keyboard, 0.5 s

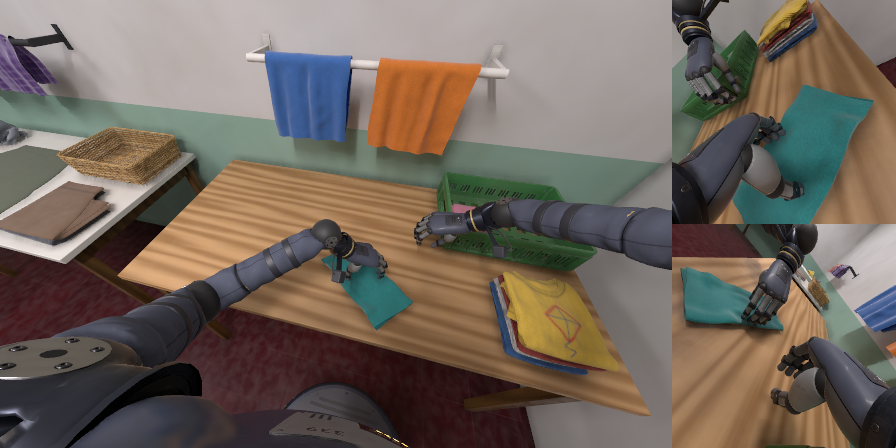R 281 553 419, -14 97 18, -97 -17 20, 28, tips 15 26 124, 21 68 125, 4 68 125, -13 69 121, -28 71 109. L 86 608 336, 2 100 1, -100 2 -10, 78, tips 15 0 124, 21 -93 125, 4 -93 126, -13 -94 122, -28 -95 107. Base. Head 14 48. Camera 628, 0 74 67, 100 0 0

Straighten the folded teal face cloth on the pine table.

R> x1 L> d3 w8 e14 x1 thumb 0 -1 1 middle 0 -1 -1
